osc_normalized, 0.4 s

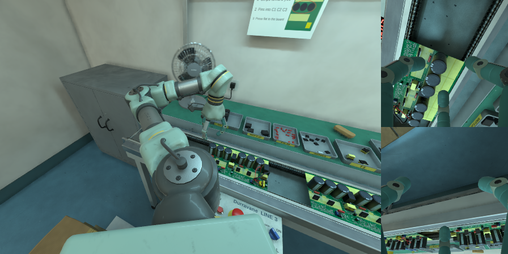R 472 -24 127, 32 22 -92, -13 97 19, 100, tips 0 -58 147, 50 29 147, -50 29 147. L 154 579 188, -4 -2 -100, -37 93 0, 61, tips 0 40 146, 33 -19 147, -32 -20 147. Base. Head 84 38. Camera 13 109 606, 9 77 -63, 99 -10 1

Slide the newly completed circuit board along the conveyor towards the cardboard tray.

[0.000, 0.000, 0.000, 0.000, 0.000, 0.000, -0.41, 0.000, 0.000, 0.000, 0.000, 0.000, 0.000, 0.000, 0.000, 0.000, 0.086, -0.360, 0.201, -0.030, 0.142, 0.426, -0.98, 0.000, 0.206, 0.004, 0.175, -0.101, -0.002, -0.183, -0.101, -0.002, 0.000, 0.000, 0.000, 0.000, 0.000]
